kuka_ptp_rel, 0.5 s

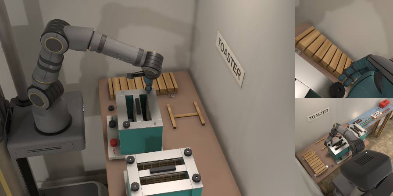R joints 33 13 20 100 34 73 -105, 442 -2 170, 0 -1 -100, 19 98 -1, 33, tips 13 17 104, 18 63 106, 3 62 105. Torso joints 531. Base. Camera 256 -1022 1009, 13 75 -65, 99 -17 0

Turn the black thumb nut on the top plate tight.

PTP_REL {A1 -1.98, A2 10.96, A3 5.81, A4 -13.45, A5 -12.43, A6 15.17, A7 -14.33}
GRIP(33.1)
